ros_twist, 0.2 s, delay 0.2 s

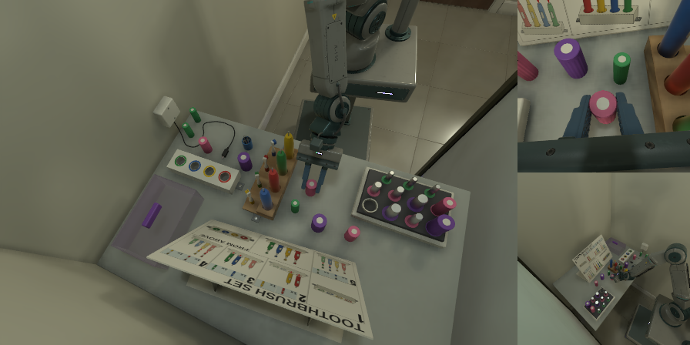R 595 -59 63, 68 -7 -73, -11 -99 -1, 29. Camera 889 -54 775, -39 -20 -90, -24 96 -11

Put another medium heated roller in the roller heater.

twist: {linear: {x: 0.031, y: 0.213, z: 0.120}, angular: {x: 0.00, y: 0.00, z: 0.15}}
gripper: {position: 0.019}
